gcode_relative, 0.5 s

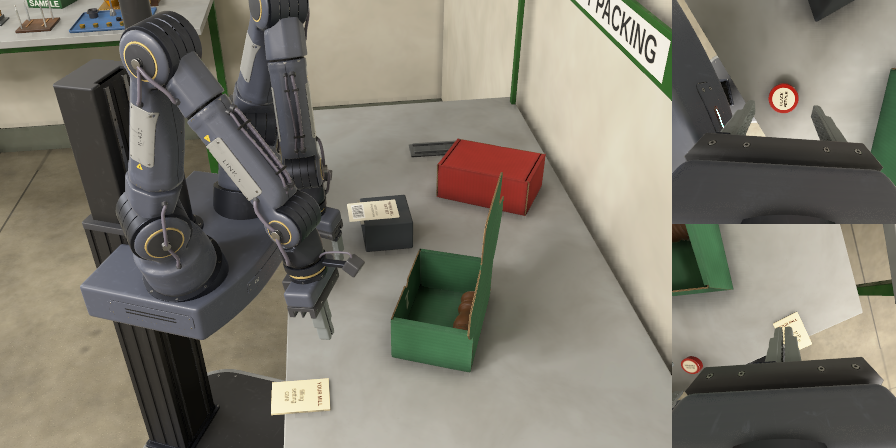R 387 -242 161, 17 1 -99, 0 -100 -1, 2. L 258 62 81, 2 17 -98, 99 -14 0, 82. Base. Camera 748 -1066 986, -31 77 -56, 94 33 -6

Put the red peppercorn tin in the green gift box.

T1 G91 G1 X-0.1 Y-0.3 Z0.0 A0.0 B0.0 C0.0 S6.2
T2 G91 G1 X-1.3 Y1.0 Z-53.6
